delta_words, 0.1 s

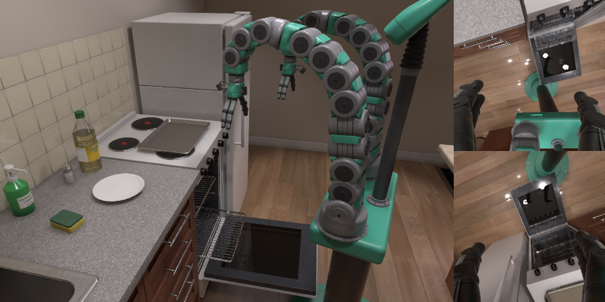R 294 506 1588, 0 100 0, -53 0 -85, 126, tips 0 -75 146, 12 74 147, -12 74 147. L 32 487 1203, 0 100 0, 53 0 85, 126, tips 0 75 145, 12 -74 147, -12 -74 147. Camera 1670, 0 46 89, 100 1 0

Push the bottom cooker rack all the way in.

hold
